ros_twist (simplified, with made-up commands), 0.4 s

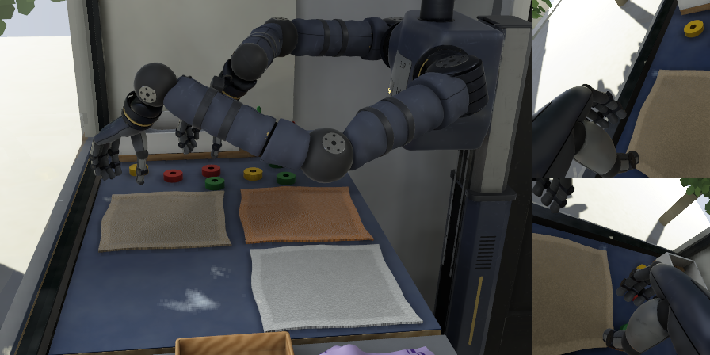R 570 137 1067, 1 1 -100, 89 -46 0, 49, tips 15 15 124, 21 79 125, 4 79 125, -13 79 121, -28 81 109. L 705 263 1069, -1 -1 -100, -80 60 0, 48, tips 15 -16 124, 21 -79 125, 4 -79 125, -13 -78 122, -27 -81 109. Base. Camera 519 1380 1544, -6 -91 -40, -100 7 1

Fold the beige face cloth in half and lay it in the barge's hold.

right_twist: {linear: {x: 0.036, y: -0.030, z: -0.031}, angular: {x: -0.01, y: 0.00, z: 0.39}}
right_gripper: {position: 0.050}
right_thumb: {thumb_x: 0.000, thumb_y: 0.000, thumb_z: 0.000}
right_index: {index_x: 0.000, index_y: 0.000, index_z: 0.000}
right_middle: {middle_x: 0.000, middle_y: 0.000, middle_z: 0.000}
right_ring: {ring_x: 0.000, ring_y: 0.000, ring_z: 0.000}
right_little: {little_x: 0.000, little_y: 0.000, little_z: 0.000}
left_twist: {linear: {x: -0.030, y: 0.025, z: -0.033}, angular: {x: 0.00, y: 0.00, z: 0.26}}
left_gripper: {position: 0.049}
left_thumb: {thumb_x: 0.000, thumb_y: 0.000, thumb_z: 0.000}
left_index: {index_x: 0.000, index_y: 0.000, index_z: 0.000}
left_middle: {middle_x: 0.000, middle_y: 0.000, middle_z: 0.000}
left_ring: {ring_x: 0.000, ring_y: 0.000, ring_z: 0.000}
left_little: {little_x: 0.000, little_y: 0.000, little_z: 0.000}
cmd_vel: {linear: {x: 0.000, y: 0.000}, angular: {z: 0.000}}
